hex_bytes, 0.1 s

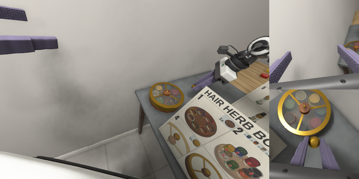R 335 379 370, -35 91 20, 50 0 87, 31. L -236 69 260, 53 29 79, 76 25 -60, 128. Base. Camera 519, 0 74 68, 100 0 0

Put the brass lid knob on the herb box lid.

8E97AA86F8737FB703FFF800800800800800800000805800802
